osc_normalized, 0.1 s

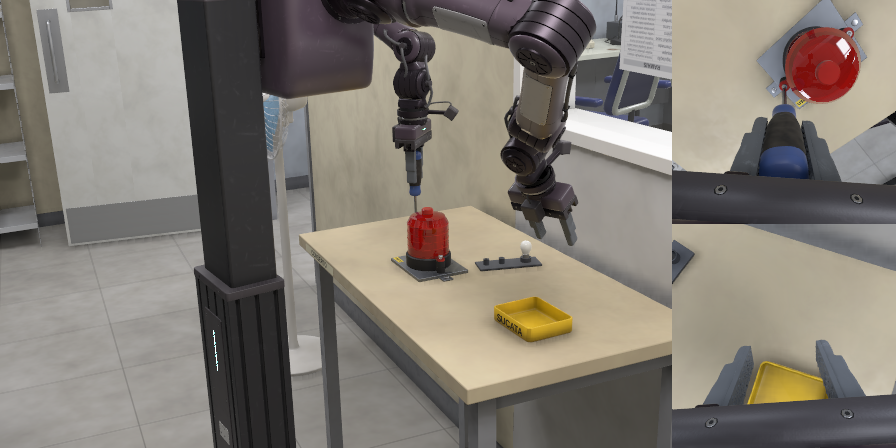R 428 -248 945, 48 13 -87, 26 -97 0, 55. L 400 171 979, 0 0 -100, -82 -58 0, 29. Base. Camera -651 -1378 1476, 45 84 -31, 87 -49 -5

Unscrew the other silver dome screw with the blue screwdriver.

[0.000, 0.000, 0.000, 0.000, 0.000, 0.000, -0.01, -0.002, 0.000, -0.004, 0.003, 0.001, -0.343, 1.00, 0.000, 0.000, 0.000]
